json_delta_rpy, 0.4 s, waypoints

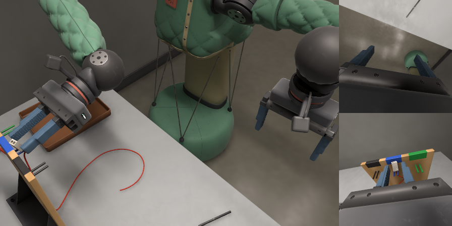R 969 260 258, 98 -4 -20, -4 -100 -1, 32. L 618 637 222, 0 0 -100, 0 -100 0, 110. Camera 1063 689 715, -52 -42 -74, -63 77 0

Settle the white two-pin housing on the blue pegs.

{"right": {"position": {"x": 4.2, "y": 1.6, "z": 0.0}, "rotation": {"roll": 0.0, "pitch": 0.0, "yaw": 0.5}}, "left": {"position": {"x": -0.3, "y": 0.8, "z": -0.2}}}
